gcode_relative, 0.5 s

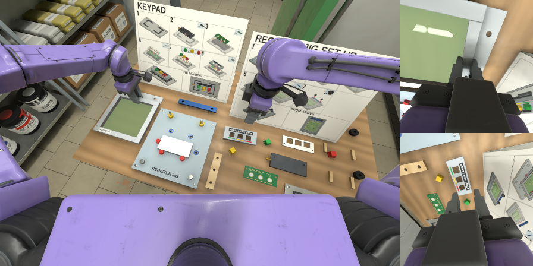R 389 -166 1012, 1 0 -100, 96 -30 1, 34. L 547 270 899, 0 0 -100, 95 -30 0, 19. Base. Head 0 64. Camera 112 0 1447, 44 0 -90, 0 -100 0

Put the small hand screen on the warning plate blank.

T2 G91 G1 X0.0 Y-0.4 Z50.2 A0.0 B0.0 C-0.3 S0.0
